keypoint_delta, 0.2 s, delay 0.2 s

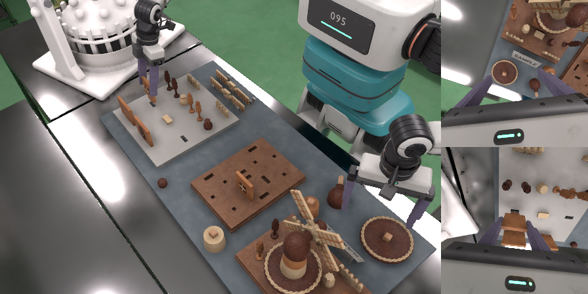R -290 891 1015, -17 98 -12, 57 0 -83, 63. L 300 816 475, 1 100 0, -93 1 36, 128. Base. Camera 997, -5 77 64, 100 6 0

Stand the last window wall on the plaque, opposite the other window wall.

R533469466512501515475501505 L500500500 B500500500
